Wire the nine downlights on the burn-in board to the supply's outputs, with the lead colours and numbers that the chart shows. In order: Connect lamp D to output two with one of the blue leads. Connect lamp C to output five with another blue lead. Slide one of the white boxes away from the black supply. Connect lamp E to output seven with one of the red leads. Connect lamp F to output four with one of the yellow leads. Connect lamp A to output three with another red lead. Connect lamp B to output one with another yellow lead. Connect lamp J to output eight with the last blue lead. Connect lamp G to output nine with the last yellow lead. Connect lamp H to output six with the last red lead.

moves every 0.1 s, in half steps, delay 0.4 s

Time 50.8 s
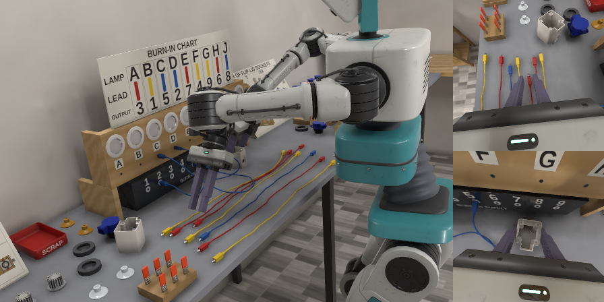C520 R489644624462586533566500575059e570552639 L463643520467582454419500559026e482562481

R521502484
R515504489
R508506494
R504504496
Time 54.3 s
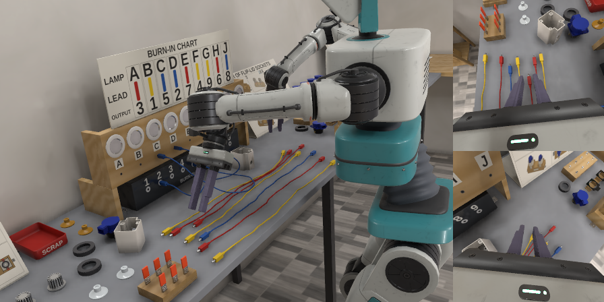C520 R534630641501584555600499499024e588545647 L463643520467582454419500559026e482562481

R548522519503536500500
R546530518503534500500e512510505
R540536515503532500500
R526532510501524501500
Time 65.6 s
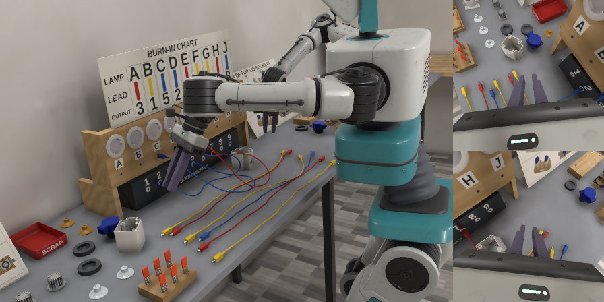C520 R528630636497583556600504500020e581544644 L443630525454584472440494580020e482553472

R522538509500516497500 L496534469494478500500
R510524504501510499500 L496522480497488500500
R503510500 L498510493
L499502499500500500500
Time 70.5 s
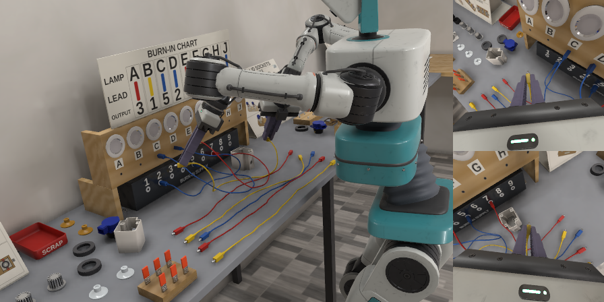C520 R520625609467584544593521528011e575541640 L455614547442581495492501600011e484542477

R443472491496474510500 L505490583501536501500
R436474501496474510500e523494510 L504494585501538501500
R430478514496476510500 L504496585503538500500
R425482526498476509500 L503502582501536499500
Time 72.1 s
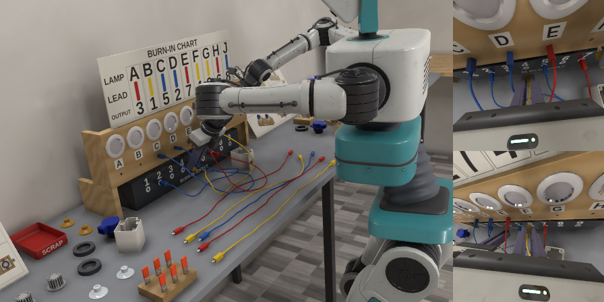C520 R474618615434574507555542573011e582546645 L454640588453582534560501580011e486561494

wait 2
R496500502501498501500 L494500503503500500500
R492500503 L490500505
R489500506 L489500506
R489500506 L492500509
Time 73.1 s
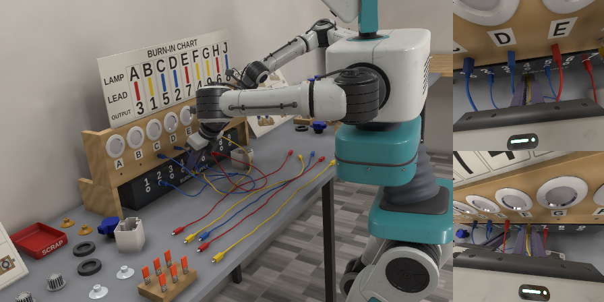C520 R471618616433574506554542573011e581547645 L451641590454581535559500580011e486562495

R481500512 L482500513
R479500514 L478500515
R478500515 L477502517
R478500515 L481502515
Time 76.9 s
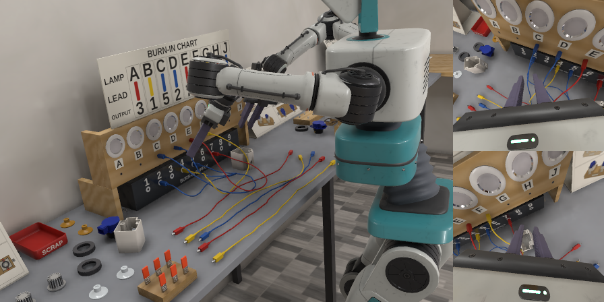C520 R506620627462583541591525534026e586541646 L458615556442581502502499600026e484544482

R559526516505530488500e486502495 L483530430500464500500
R557526515502530489500 L481536429499464499500
R557528515502530489500 L481542429499462499500
R557532515502530489500 L483546430500462500500
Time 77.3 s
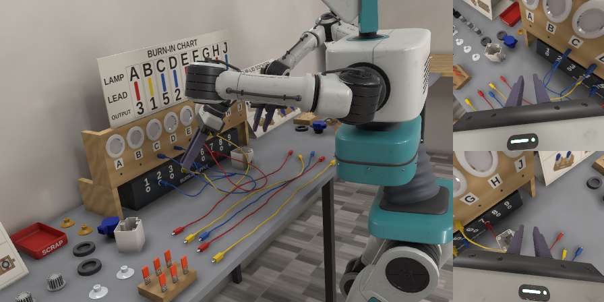C520 R519626631479584550598517513026e584542645 L454620541444582486474499596026e483547478

R556532513502530489500 L484548431500462500500
R553536511502530489500 L486550435500464500500
R547542511504528490500 L488554442500466500500
R536540508502522491500 L491550456500470500500
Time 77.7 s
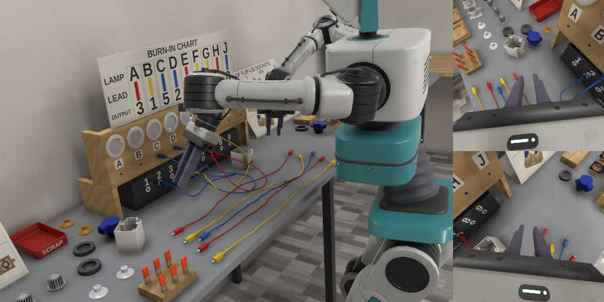C520 R532632634498584554599509490026e583545645 L450629525451582470447499585026e482552473

R524532506503514494500 L495540471500478500500
R514520502500508497500 L498524485500488500500
R506510500 L500510494
R500502500500502500500
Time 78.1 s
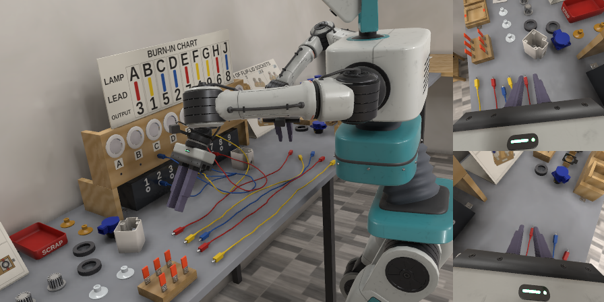C520 R542641637516582554595502470026e580550645 L448640513461582459427499568026e481559470

L500500500500500500500
hold
R500504500500502500500 L501506501500502500500
R501512499500506500500 L507514504499506499500
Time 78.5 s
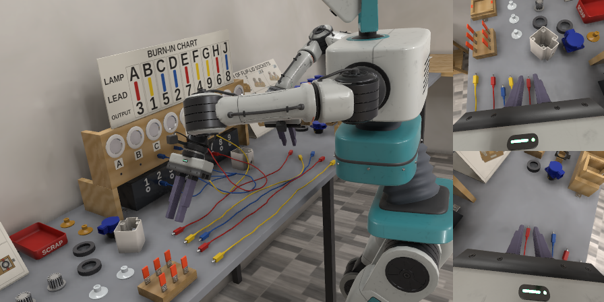C520 R544643637519582554594500466026e580552645 L448644510463582457423499564026e481561470

R500522497500508500500 L509524505497506500500
R500530497500506500500e483510492 L506530503499504501500
R500532500500504500500e488514495 L503528503
R500526500e494516497 L501524501
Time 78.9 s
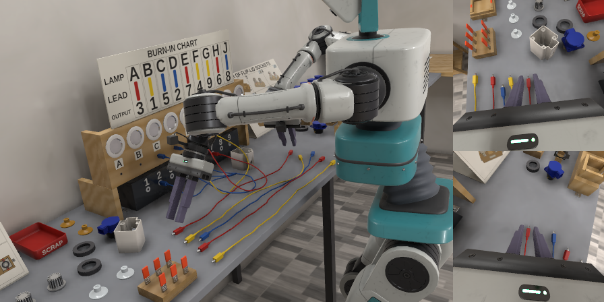C520 R544645637520582554593500464026e579553645 L448645511463582457425500566026e481561471

R500516500e494506497 L501516499
R500504500e500502500 L500504500
Re499502499
R500502500
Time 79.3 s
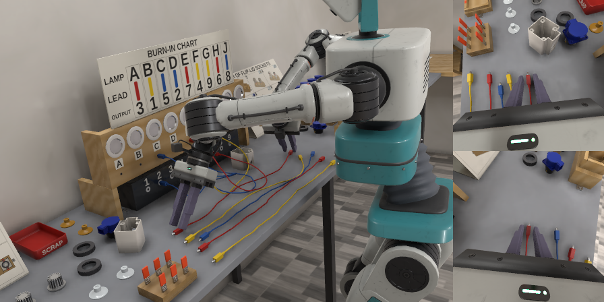C520 R544651637522582553592500461026e576556643 L449651511462582457426500567026e482565472

R497498500500500500474 L497498500500502500474
R500500500
hold
hold
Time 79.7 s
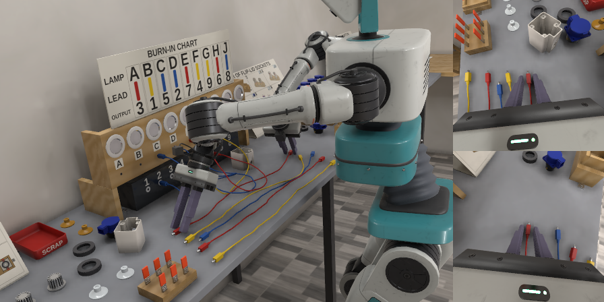C520 R544652637522582553592500461026e576556643 L449652511461582457426500567026e482565472

hold
hold
hold
hold
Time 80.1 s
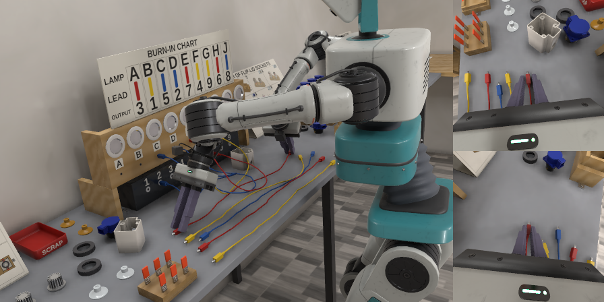C520 R544652637522582553592500461011e576556643 L449652511461582457426500568011e482565472

R490488493500496500500 L499488501500502500500
R477474481499492501500 L495476506501506499500
R464460462499486501500 L490466507501512499500
R458452442500478503500 L488460508501518501500
R455448428500472503500 L486458509501524501500
R454450420499470504500 L486458509501528499500
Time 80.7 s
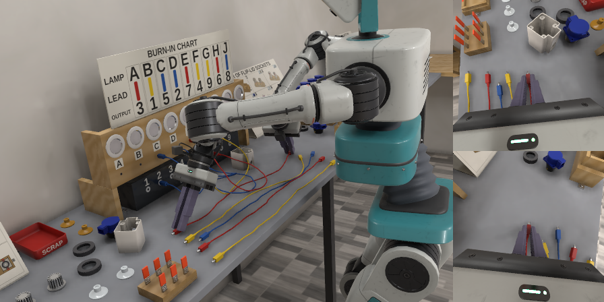C520 R542650636521582553593500463011e575555643 L449650512461582458427500569011e481563471

R457452417499468504500e459470462 L485460511503528500500
R458452415499468504500e459470459 L485462511501528501500
R458452413499468504500e461470459 L486462509501526501500
R458452413499468504500e463470455 L488462510503526500500
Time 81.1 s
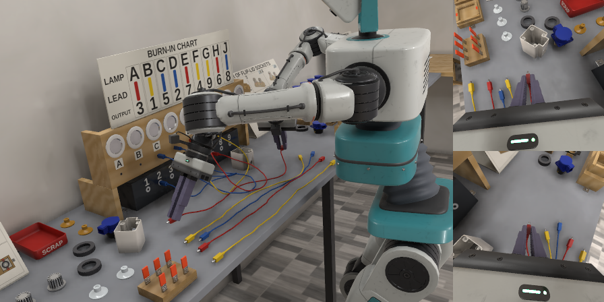C520 R534641624511582555597502477011e569551638 L446643513456582464437499577011e481559468

R458454413499468504500e467472456 L488462510501528499500
R457454414499468504500e468474452 L486462509500528500500
R451454417499468504500e473474453 L488464510501528501500
R443454420497466506500e478474456 L486466512503528500500
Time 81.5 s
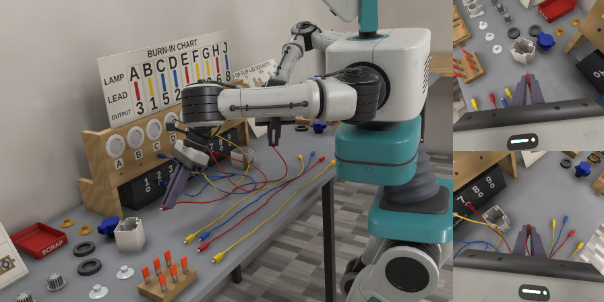C520 R524629603493583555600506505011e558543627 L443633516448582477457498590011e482552459

R429458429496466504500 L484466512503528500500
R417462443499466504500 L482468513503528500500
R405472462499468504500 L481472515501528501500
R394478479497470506500 L479472516501528501500
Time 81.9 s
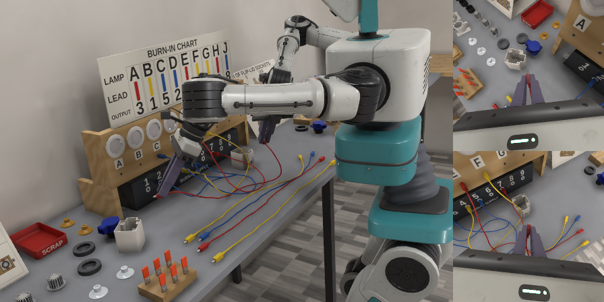C520 R514618584477583551595509529011e552537616 L440625518445583490478497597011e484549452

R392486496497474506500 L478476518503528500500
R393492507497478506500 L477478519503528500500e508490483
R393494510499478504500 L475478518503528500500
R391494512500478506500e490514488 L474480519501526501500
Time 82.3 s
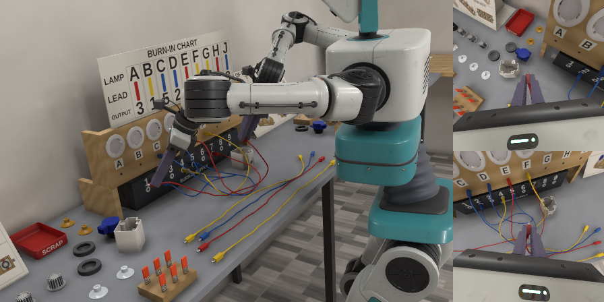C520 R495611572463583542585511551011e549536610 L436618521444582503499495600011e486547445

R391496512500478506500e488516484 L473484521501528501500
R396506513499478504500e485528484 L471486522503528500500
R414534513499480504500e485542489 L470490524503528500500
R435566514499484504500e487548491 L471496525501528501500
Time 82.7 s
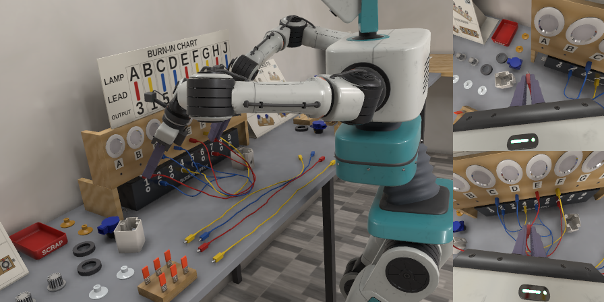C520 R471608573455582534575514565011e547539607 L431613525446582517521494598011e488545442

R461590510499488504500 L470506527501526501500
R481600509499492504500 L469516525503524500500
R492596509500496503500 L473526524503520500500
R496580507 L480534519501514501500
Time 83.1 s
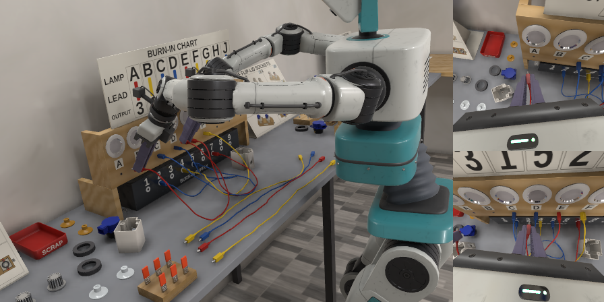C520 R450613575449582526563516576011e543547603 L424610530451582529541492591011e487546442

R499560504 L485530516500510503500
R499544501 L489522512501508501500
R499524501 L495512506
hold
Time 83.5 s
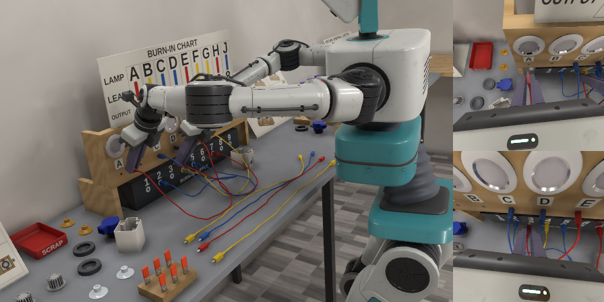C520 R446633577446581523559517579011e542559603 L418615536457582538556491583011e485550446

hold
R497498506 L497498503
R492500509500498500500 L493498507499500499500
R489500509 L492498509
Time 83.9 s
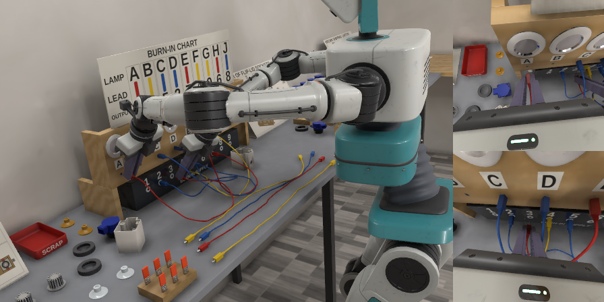C520 R445641577446581523559517579011e541563602 L416619537458581540559491580011e485552448

R489500509 L490500507
R490500507 L490500507
R490500507 L488500508
R489500509 L488500508
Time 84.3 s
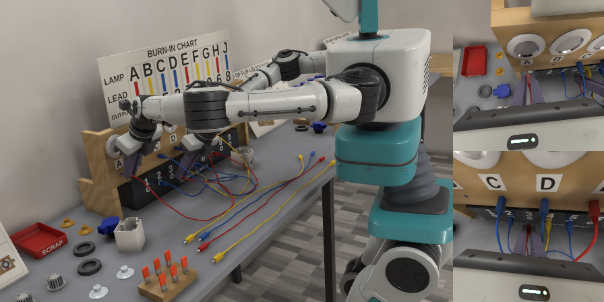C520 R444641578445581523559517579011e541563602 L415618538458582540559491580011e484552450

R486500512 L488500510
R484500515 L485500513
R479500516500500503500 L481500515
R479500516 L481500515
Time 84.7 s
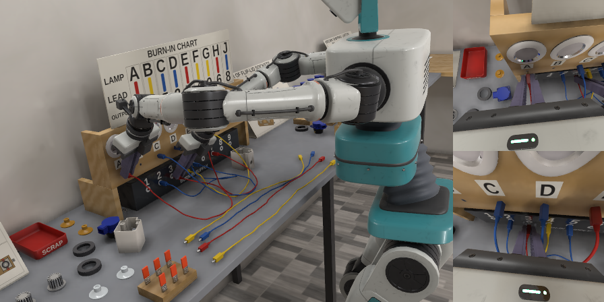C520 R443641580446581523558517579011e541564601 L413618540459582540559491580011e483553453

R478500518 L479500516502500504500
hold
hold
hold
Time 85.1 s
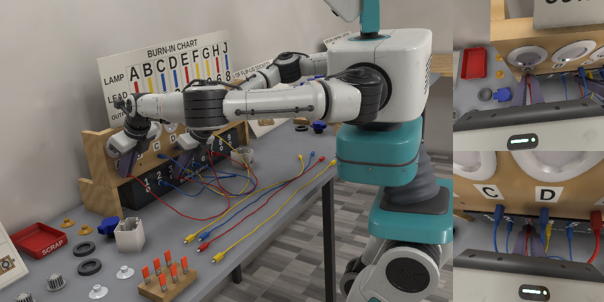C520 R441641580446581522559517579011e541565600 L411618541459583539559491580011e483553456

R489500509 L490500507
R496500504 L496500504
R500500503e500490506 L501500501
R503500500 L504500498
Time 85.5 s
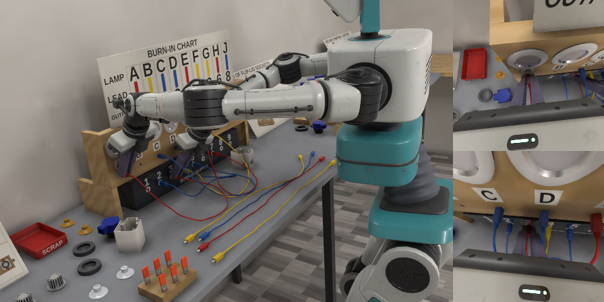C520 R441641581446581522559517579011e541566599 L411618541459583538559492580011e483553456

R504498498
hold
hold
R501498499500500500500
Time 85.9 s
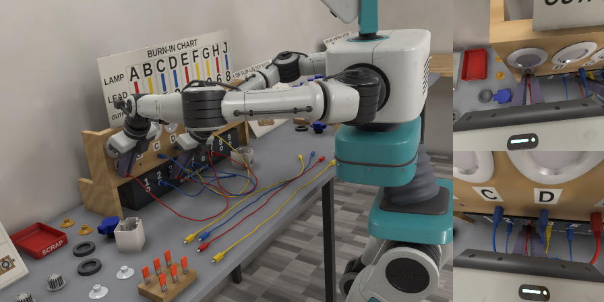C520 R441641581445580522558518579011e541564601 L411618541458582539559492580011e483553454

hold
hold
hold
R500498500
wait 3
R501498499500500500515 L504498498500500500515
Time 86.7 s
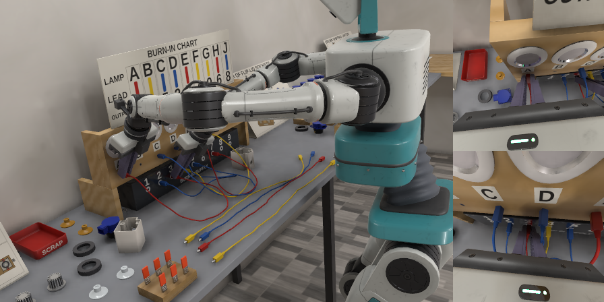C520 R441641581445580522558518579011e541564600 L411618541458581540559492580011e483553454

hold
hold
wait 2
R507494498 L505492494500498497500
R518478495501504499500 L514476485499496499500
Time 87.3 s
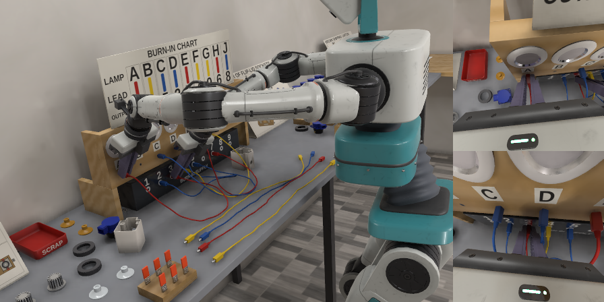C520 R441641581445581522558518579025e541564600 L411619541457581540559492580019e483553454

R532456489501506499500 L523464475500488500500
R545436484501508499500 L532460465500478500500
R554424482500510497500 L538474459497470500500
R560420482500512497500 L538496462497464500500
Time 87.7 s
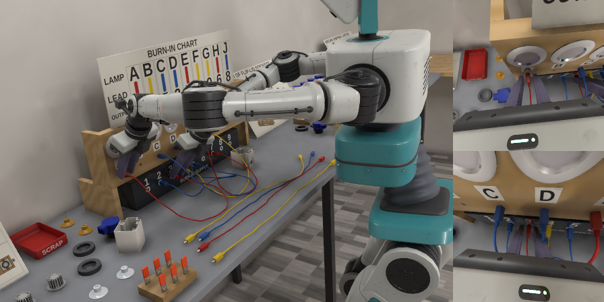C520 R442640580445581523559518579026e541562601 L412617540458582539558491581026e484552452

R572432493501514496500e516440518 L534512466499462499500
R585450508503520494500e522446523 L533520467497464497500
R595474527503524494500e525462531 L534524469496464499500
R598496541501526493500e527476538 L534526469497462500500
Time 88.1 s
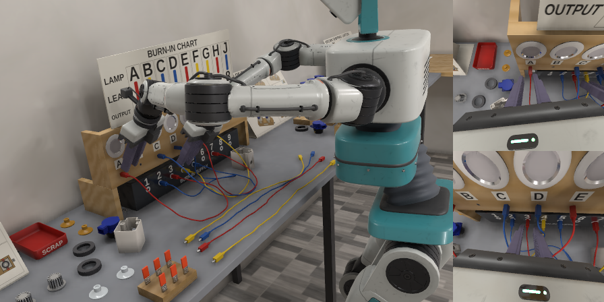C520 R453625576447581526564517575026e544551607 L420610532451582530543493590026e486547445

R598510550501526493500 L533526470499462499500
R597516551503526494500 L534526469497462497500
R597520554503528494500 L535526467496464499500
R597522554501528493500 L536524470497464500500
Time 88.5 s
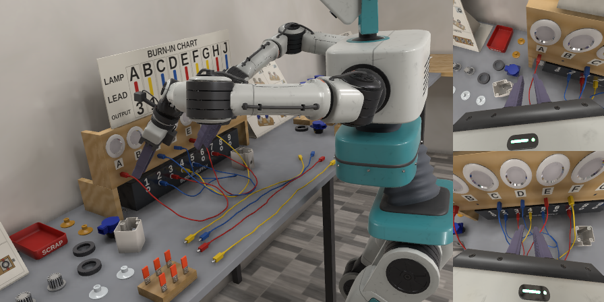C520 R471616580454581535575514565026e549542614 L427615525445582514516494599026e486547445

R596522553501526493500 L534526469497462500500
R597524551504526493500e528500531 L536526470499462499500
R597528551504526493500e531500534 L536526470499462499500
R596530550501526493500e534510537 L536526470496464499500
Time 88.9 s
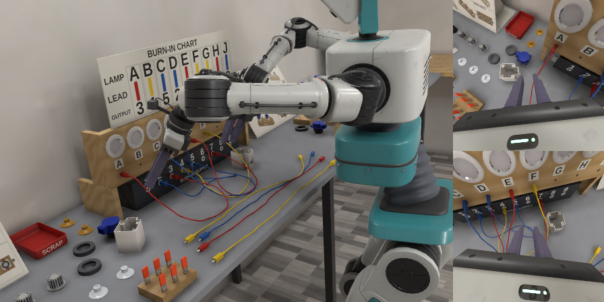C520 R492619591464582544586511549026e556541623 L435620518444583496487496599026e485547449

R596532550501524493500e535512535 L537526469496464499500
R596532550503524494500 L537526472499462499500
R594532548503524494500 L537528472499462499500e495510523
R593536547503524494500 L537532472497464500500
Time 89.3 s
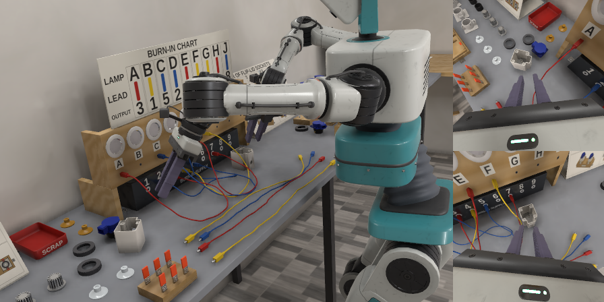C520 R513624602476583551594508533026e564542632 L443626511448583479459497591026e484550454

R585542543503524494500 L534536472497464500500
R578548539503524494500 L531542475499464499500
R562546530501520496500 L525542482499472499500
R542538519501514496500 L516534488499480499500
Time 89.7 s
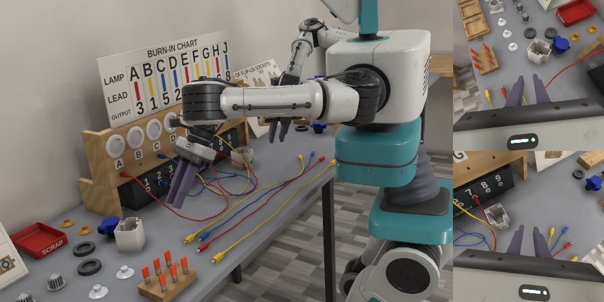C520 R531630612487583554598504517026e570545638 L450631506455583466438499578026e483552458

R522524509500508497500 L510522493499488499500
R507510504
hold
hold
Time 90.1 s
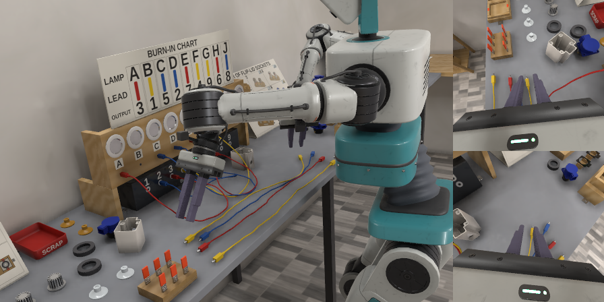C520 R549641621500582557600501499026e578552644 L457641500466582453419500559026e482558462

L500502500
R499510499503498500500 L499512501501502501500
R500522497503494500500 L499524501501504501500
R500528497 L499532501500504500500
